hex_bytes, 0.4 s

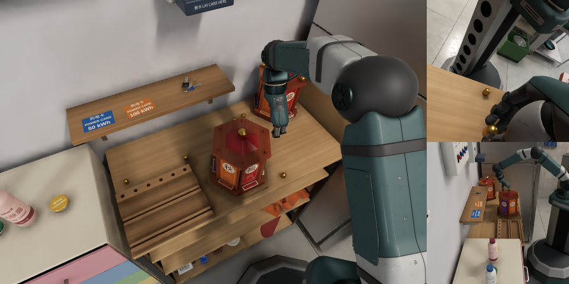R 196 606 512, 6 97 22, 3 22 -98, 10, tips 15 36 124, 24 61 125, 6 61 125. Base. Camera 730, -1 80 60, 100 1 0

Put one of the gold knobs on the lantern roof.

7A38D24148097F878AFFF80582A7FD7F97DC7F580A7F37F6800800800
